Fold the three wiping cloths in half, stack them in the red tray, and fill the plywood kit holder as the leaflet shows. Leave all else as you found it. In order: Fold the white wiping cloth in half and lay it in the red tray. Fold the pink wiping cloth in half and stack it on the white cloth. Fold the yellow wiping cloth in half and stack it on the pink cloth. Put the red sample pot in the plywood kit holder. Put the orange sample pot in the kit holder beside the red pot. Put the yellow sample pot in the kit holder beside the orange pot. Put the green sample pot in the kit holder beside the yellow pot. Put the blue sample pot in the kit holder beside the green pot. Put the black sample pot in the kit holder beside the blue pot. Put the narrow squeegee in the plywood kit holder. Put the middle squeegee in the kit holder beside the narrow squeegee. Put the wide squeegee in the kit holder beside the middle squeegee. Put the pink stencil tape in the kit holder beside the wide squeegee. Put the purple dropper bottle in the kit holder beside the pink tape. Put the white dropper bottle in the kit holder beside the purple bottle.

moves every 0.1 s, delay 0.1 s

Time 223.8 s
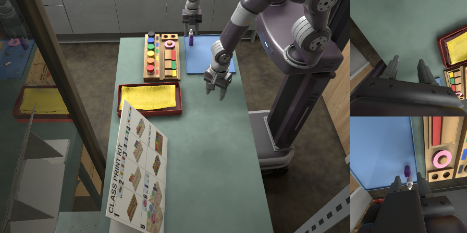C554 R522760574500600500400500497043e546637570 L539737452500600500417500556050e572619459

R502512500
R502505499
hold
R501499500
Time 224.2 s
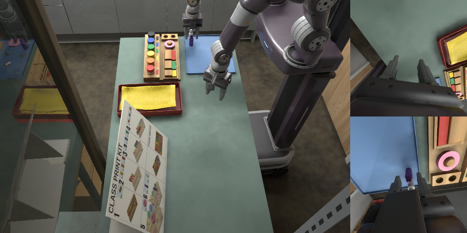C554 R522763574501600500400501497043e545640570 L539737452500600500417500556050e572619459

hold
R500499500500500500497
R500500500500500500497
R501502500
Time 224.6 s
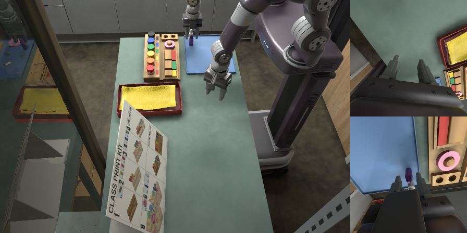C554 R522763574501600500400501497040e545640570 L539737452500600500417500556050e572619459

R501506501
R501509501
R501510501
R501509500500500501497
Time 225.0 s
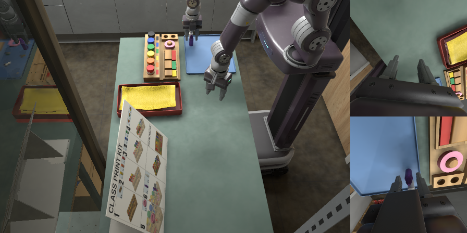C554 R522767574501600500400501497040e544643571 L539737452500600500417500556050e572619459

R501507500
R500504500
hold
hold
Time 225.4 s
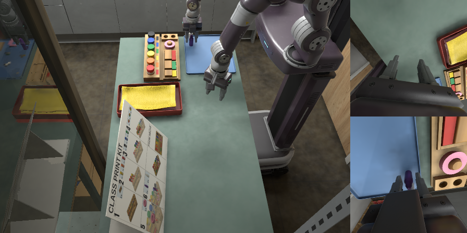C554 R522769575500600500400500497037e543645571 L539737452500600500417500556050e572619459

hold
R501499500500500500497
hold
R501499500500500500497
hold
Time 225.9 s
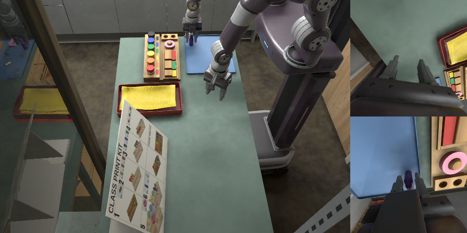C554 R522769575500600500400500497031e543645571 L539737452500600500417500556050e572619459

R501499500500500500497
hold
R501499500500500500497
hold
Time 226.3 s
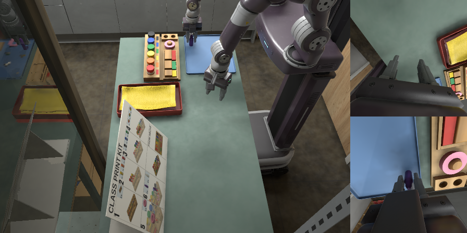C554 R522769575500600500400500497025e543645571 L539737452500600500417500556050e572619459

R501499500500500500497
hold
R501499500500500500497
hold
R501499500500500500497
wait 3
R501496500
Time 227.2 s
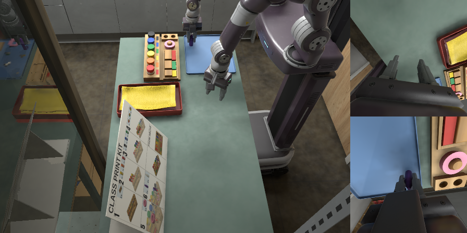C554 R522769575500600500400500497021e543645571 L539737452500600500417500556050e572619459

R501492500
R500485500
R498479500
R492477501
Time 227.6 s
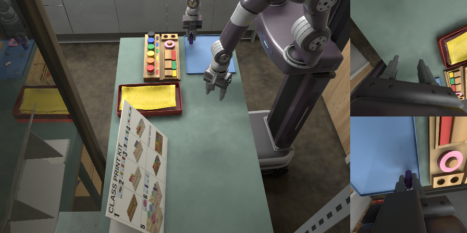C554 R521764575500600500400500497021e545641571 L539737452500600500417500556050e572619459

R484479502
R477484504
R473489506
R472492508
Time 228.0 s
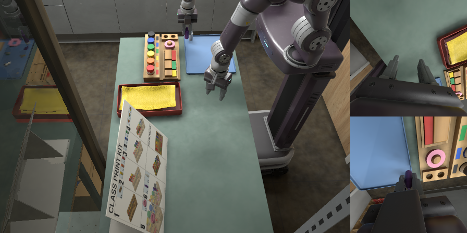C554 R512757576500600500400500497021e545638571 L539737452500600500417500556050e572619459

R472495510
R472497510
R472499510
R472502510
